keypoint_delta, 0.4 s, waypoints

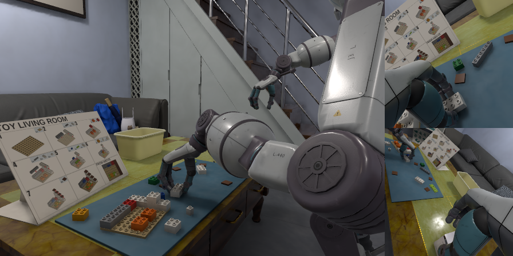R 378 93 1341, 0 100 0, -98 0 -20, 50, tips 22 23 153, 30 93 155, 6 93 154. L -45 333 802, -3 100 1, 96 3 -29, 27, tips 22 -34 153, 34 -82 154, 9 -81 155. Camera 369, 0 16 99, 100 -1 0

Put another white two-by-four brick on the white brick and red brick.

R500500500496500498504500502t500500500i500500500m500500500 L487449493486499499517501500t501491498i500504499m500505499
